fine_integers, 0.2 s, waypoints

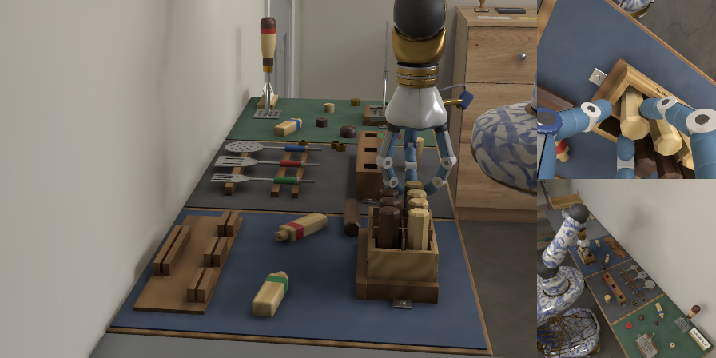R 340 266 113, -2 0 -100, -8 100 0, 33, tips 0 -24 146, 21 11 146, -22 11 146. Base. Camera 411 1467 512, 11 -94 -32, -99 -12 0
33977,26574,11277,1254,-31191,-57,3261,0,-2436,14571,2131,1143,14630,-2155,1140,14586,0,0,0

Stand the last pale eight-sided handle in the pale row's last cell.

34016,26363,11253,1248,-31189,-53,4215,0,-2922,14649,2486,1448,14639,-2484,1449,14691,-5,6,0
